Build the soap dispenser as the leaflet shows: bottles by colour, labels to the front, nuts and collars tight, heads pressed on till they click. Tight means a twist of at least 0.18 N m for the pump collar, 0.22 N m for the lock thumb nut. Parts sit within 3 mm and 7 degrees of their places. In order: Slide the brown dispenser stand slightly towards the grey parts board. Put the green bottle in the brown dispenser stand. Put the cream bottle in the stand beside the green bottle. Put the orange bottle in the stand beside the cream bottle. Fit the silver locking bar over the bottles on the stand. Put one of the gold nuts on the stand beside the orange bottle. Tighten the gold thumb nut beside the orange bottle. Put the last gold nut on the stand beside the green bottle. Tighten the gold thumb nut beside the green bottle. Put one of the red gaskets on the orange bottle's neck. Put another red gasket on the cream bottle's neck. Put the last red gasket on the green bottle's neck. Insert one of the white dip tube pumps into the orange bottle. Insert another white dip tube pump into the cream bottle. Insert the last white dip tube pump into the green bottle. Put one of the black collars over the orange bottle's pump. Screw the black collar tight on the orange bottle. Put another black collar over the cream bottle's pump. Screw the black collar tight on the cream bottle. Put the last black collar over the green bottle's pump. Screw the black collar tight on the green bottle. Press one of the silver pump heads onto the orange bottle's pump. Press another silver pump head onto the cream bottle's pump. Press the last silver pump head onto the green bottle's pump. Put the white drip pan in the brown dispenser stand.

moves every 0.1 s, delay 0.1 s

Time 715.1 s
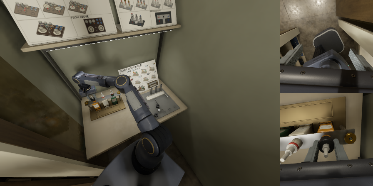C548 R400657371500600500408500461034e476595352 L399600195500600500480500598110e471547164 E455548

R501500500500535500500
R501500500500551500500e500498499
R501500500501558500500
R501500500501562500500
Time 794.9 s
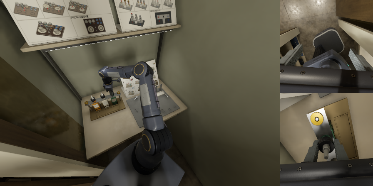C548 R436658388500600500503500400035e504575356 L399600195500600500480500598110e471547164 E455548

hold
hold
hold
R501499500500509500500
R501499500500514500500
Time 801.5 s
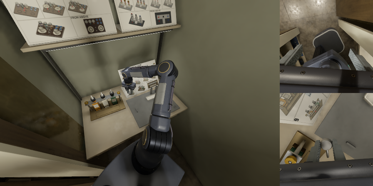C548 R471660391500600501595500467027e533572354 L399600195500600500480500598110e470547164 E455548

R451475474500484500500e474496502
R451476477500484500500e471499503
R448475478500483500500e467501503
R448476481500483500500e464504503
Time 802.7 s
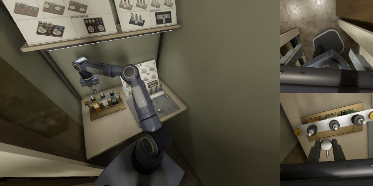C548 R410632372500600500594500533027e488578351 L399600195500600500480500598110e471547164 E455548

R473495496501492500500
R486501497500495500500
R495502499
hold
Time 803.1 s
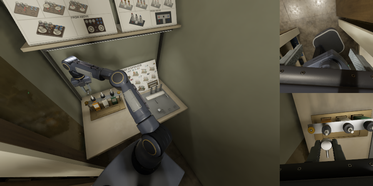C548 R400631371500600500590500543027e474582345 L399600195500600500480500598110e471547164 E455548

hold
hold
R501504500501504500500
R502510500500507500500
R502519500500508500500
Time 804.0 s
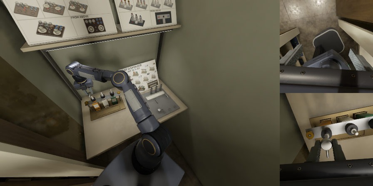C548 R400640371499600501594501533027e475584347 L399600195500600500480500598110e471547164 E455548

R501506499
R501505499
R501506500e500506504
R500507500
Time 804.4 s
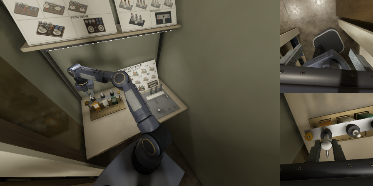C548 R400643371499600501594501533027e475585348 L399600195500600500480500598110e471547164 E455548

R500508500
R501509500
R501509501
R501507501
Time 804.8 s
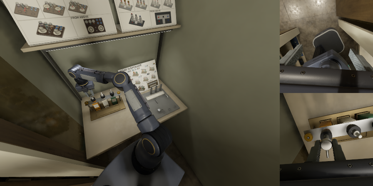C548 R399645371499600501594501533027e475587349 L399600195500600500480500598110e470547164 E455548

hold
hold
R501504500
R501502500
R500500500
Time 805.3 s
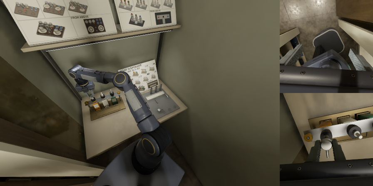C548 R400645371499600501594501533027e476587349 L399600195500600500480500598110e470547164 E455548

R501498500
R501497500
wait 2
R500497500500501500514
hold
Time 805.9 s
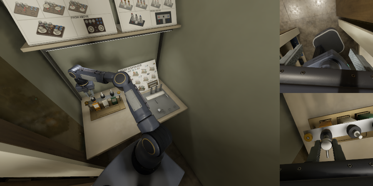C548 R400645371499600500594501533027e476587349 L399600195500600500480500598110e471547164 E455548

hold
hold
R501498500
hold
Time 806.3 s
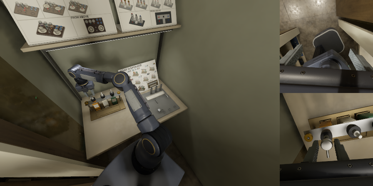C548 R400645371499600500595500532041e475587349 L399600195500600500480500598110e471547164 E455548

R501497500
R501490500
R504486500
R509486501
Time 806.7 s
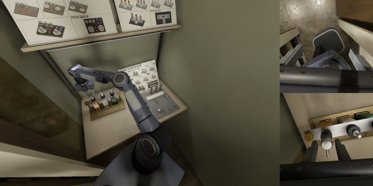C548 R400643371499600500595500532041e475586348 L399600195500600500480500598110e471547164 E455548

R520490503500500500510
R534496507
R549503511e549487518
R561507514500501500500e559487518
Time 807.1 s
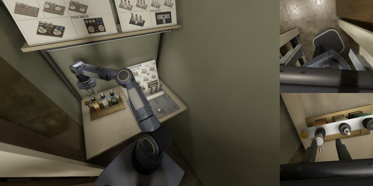C548 R407639373499600501595500532050e483582351 L399600195500600500480500598110e471547164 E455548

R567510515e563487513
R567511514e560488507
R567513514500501500500e558489503
R566513514e555490498
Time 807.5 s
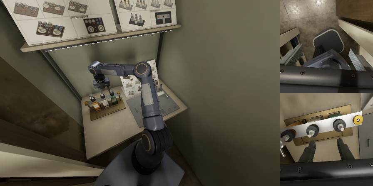C548 R435644380499600501595500531051e513575357 L399600195500600500480500598110e471547164 E455548

R565513514499501500500e551491494
R567513514e550492491
R567512514500501500500e547493489
R567513514e544493486
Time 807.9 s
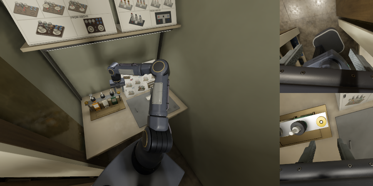C548 R458649385499600500595501530051e529572355 L399600195500600500480500598110e470547164 E455548

R566514514500501499500e540495485
R567513514e537497485
R566513514500501500500e535499484
R565513514500501500500e532500484
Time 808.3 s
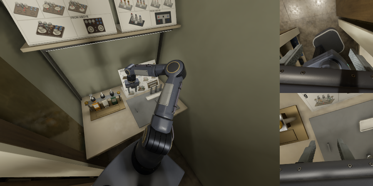C548 R485655392500600501596500529051e546570349 L399600195500600500480500598110e470547164 E455548

R565513514e529502486
R565513514500501499500e527505487
R566514515500502500500
R566514514
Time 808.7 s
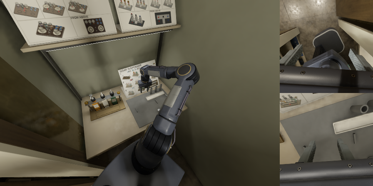C548 R512660399500600500596500528051e559571344 L399600195500600500480500598110e470547164 E455548

R565513514
R565514514e522516493
R564515514500501499500e521520495
R565516514e520523497
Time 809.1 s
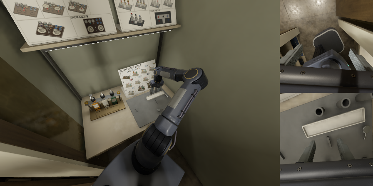C548 R538666405499600500596501527051e568576340 L399600195500600500480500598110e470547164 E455548

R560516513501501499500
R553515512501501500500
R538513509
R524511505
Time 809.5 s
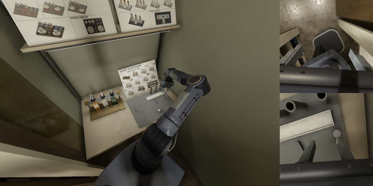C548 R563673411499600500597500526051e575585339 L399600195500600500480500598110e470547164 E455548

R511508502
R504504500
hold
hold
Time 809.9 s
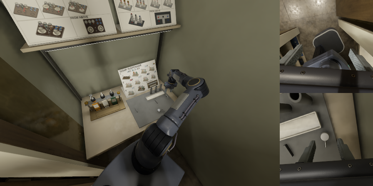C548 R570677413499600500597501525051e576589340 L399600195500600500480500598110e470547164 E455548

hold
hold
R498498500
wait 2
R499499499
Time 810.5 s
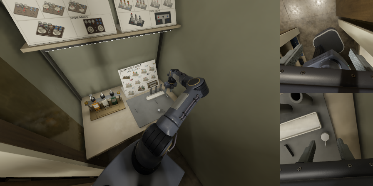C548 R569677413500600500597500525051e576589340 L399600195500600500480500598110e470547164 E455548

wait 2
R499505498
R498512498500499499500
R497522497
R498527498499499500500e502518504
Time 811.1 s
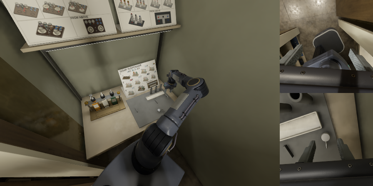C548 R569680413500600500597500526051e576591341 L399600195500600500480500598110e470547164 E455548

R499523498
R499515500
R499506500
hold
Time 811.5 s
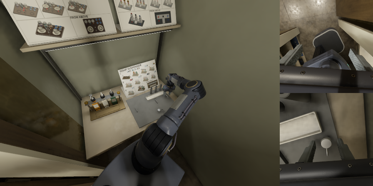C548 R569688412500600499596500527051e576596342 L399600195500600500480500598110e470547164 E455548

hold
R500499499501500500460
R500499499501500500460
R500498499500500500460
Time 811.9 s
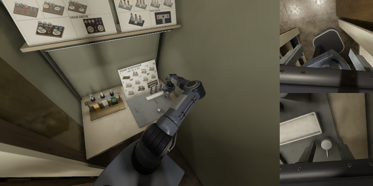C548 R569689412500600500596500527051e576596342 L399600195500600500480500598110e470547164 E455548

hold
R499499500500500500463
hold
hold
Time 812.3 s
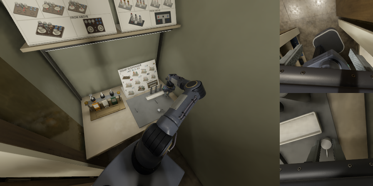C548 R569689412500600500596500527027e576596342 L399600195500600500480500598110e470547164 E455548

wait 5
R500500499
hold
hold
R500495499
R498490499
R490484498
R479481495500499500500
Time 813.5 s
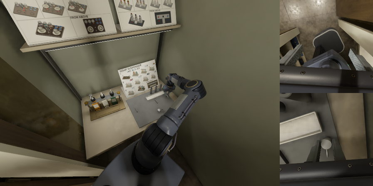C548 R568687412500600500596500526027e576595342 L399600195500600500480500598110e470547164 E455548

R464477492
R452476490500498500500e489475499
R444476489e487477501
R440477488500498500500e484479503
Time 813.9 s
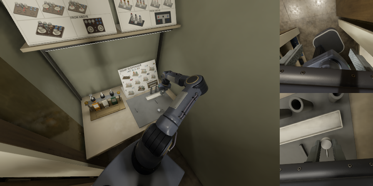C548 R553678409500600500596500528027e573586341 L399600195500600500480500598110e470547164 E455548

R438477487499498500500e481480505
R439478487499498500500e479482506
R439478487500498500500e478484507
R439479487500498500500e477487508
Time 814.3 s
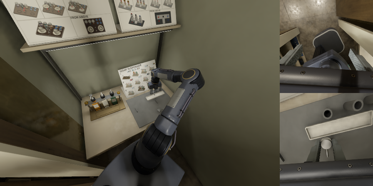C548 R528669404501600500595500531027e566577343 L399600195500600500480500598110e470547164 E455548

R438478487500498501500e476490510
R439479487500498501500e475492511
R438478487500498500500e472493512
R439479487500498500500e470496513
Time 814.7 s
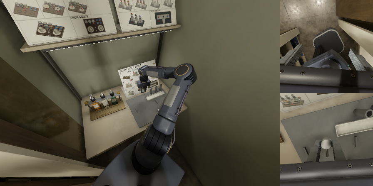C548 R500659397500600500594500534027e553572348 L399600195500600500480500598110e470547164 E455548

R439479487499498500500e468498513
R439479487499498500500e467500513
R438478487500498500500e464501513
R437478487501498501500e462502512
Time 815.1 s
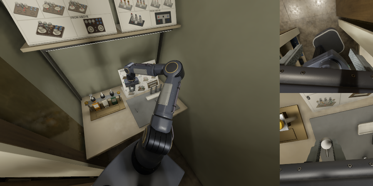C548 R478652393501600499593500536027e543571351 L399600195500600500480500598110e470547164 E455548

R439479487500498501500e460504511
R439479487500498500500e456506510
R439479487500498500500
R440479488500498500500
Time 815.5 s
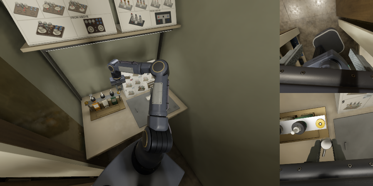C548 R450642386500600499592500539027e521574356 L399600195500600500480500598110e470547164 E455548

R439478487500498501500
R441479487501498501500
R447482488501498500500
R457485490e457510494
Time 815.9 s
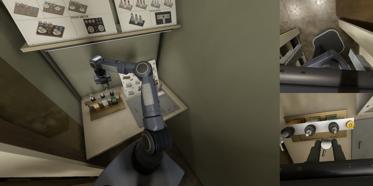C548 R429635382500600499591500541027e505575356 L399600195500600500480500598110e471547164 E455548

R470489493500499500500
R483493496
R493497498
R498498499
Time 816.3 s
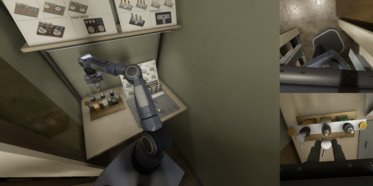C548 R417631379501600499591500542027e491578353 L399600195500600500480500598110e471547164 E455548

hold
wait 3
R502499500
hold
hold
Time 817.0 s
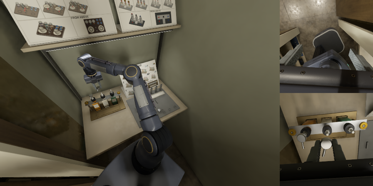C548 R417631379500600500591500542027e490578353 L399600195500600500480500598110e471547164 E455548

hold
R502502499500503500500
R503507499500506500500
R504515499501508501500
R503521499501508501500
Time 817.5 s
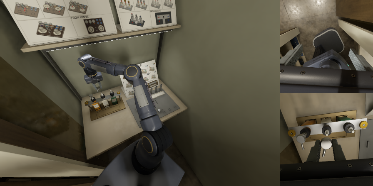C548 R418633379500600499592500539027e491578353 L399600195500600500480500598110e471547164 E455548

R503521500500506500500
R501518499500503500500
R501512499
R501508499
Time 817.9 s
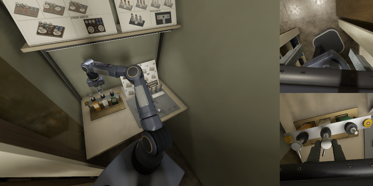C548 R418641379500600500595500531027e493580355 L399600195500600500480500598110e471547164 E455548

R501505500
R501505500
R501506500
R502507500
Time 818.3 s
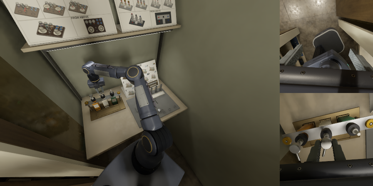C548 R418644379500600500595500531027e493581355 L399600195500600500480500598110e471547164 E455548

R502508500
R502509501
R501509500
R502508500
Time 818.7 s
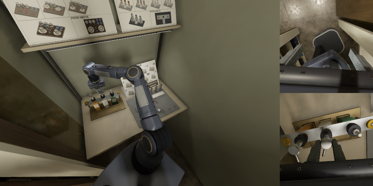C548 R418645379499600500595501531027e493581356 L399600195500600500480500598110e470547164 E455548

hold
hold
hold
R502504500
R501501501
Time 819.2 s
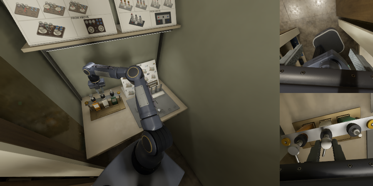C548 R418645379499600501595501531027e493581356 L399600196500600500480500598110e470547164 E455548

hold
R501501502
R500501501
hold
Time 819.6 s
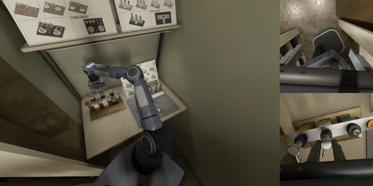C548 R418645379500600500595500531027e493581356 L399600195500600500480500598110e470547164 E455548

R500501500
R501501499
Re502503502
R502501499
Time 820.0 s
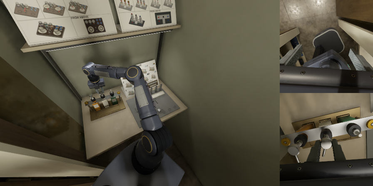C548 R418645379500600500595500531027e492581356 L399600195500600500480500598110e470547164 E455548

R503501499
R503501500
R503501501
R502501502
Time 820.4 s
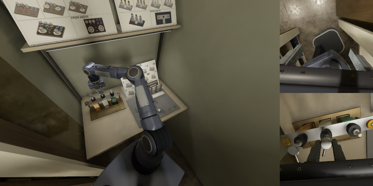C548 R418645379499600500595501531027e494582356 L399600195500600500480500598110e471547164 E455548

hold
R501501502
R501503501
R501504500
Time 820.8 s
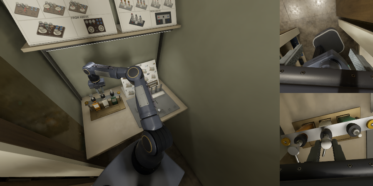C548 R418645379500600500595500531027e493582356 L399600195500600500480500598110e471547164 E455548

R501506500
R501508500
hold
hold
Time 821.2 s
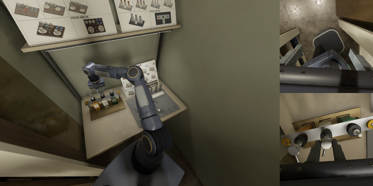C548 R418645379499600501595501531027e493582356 L399600196500600500480500598110e470547164 E455548

R502504500
R502498500
R502489500
R501478500
R501468500
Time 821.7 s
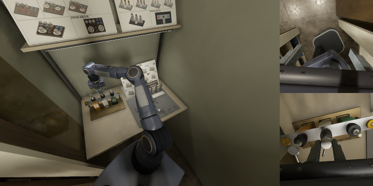C548 R418645379500600500595500531027e493581355 L399600195500600500480500598110e471547164 E455548

R501467500
R501477499
R500486500
R501493500
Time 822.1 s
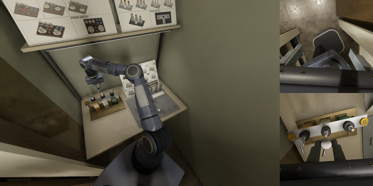C548 R418633379500600500595500531027e492577353 L399600195500600500480500598110e471547164 E455548

hold
hold
hold
R500505499500498500500
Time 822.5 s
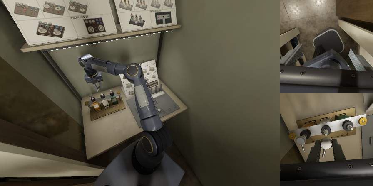C548 R418632379500600500595500531027e492576353 L399600195500600500480500598110e471547164 E455548

R500511499499495500500e499509504
R500520499499495500500e500513506
R500524499500496500500e501512506
R501521499
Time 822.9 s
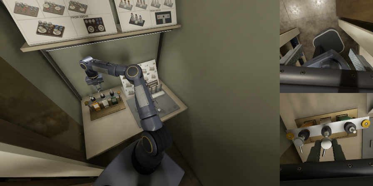C548 R418637379500600499593500536027e492579354 L399600195500600500480500598110e471547164 E455548

R501513499500499500500
R501508500
R501506500
R501506500
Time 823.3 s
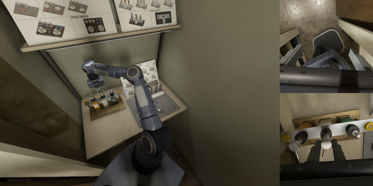C548 R418643379500600499593500537027e492582355 L399600195500600500480500598110e471547164 E455548

R501507500
R501508500
R501509500
R501510500
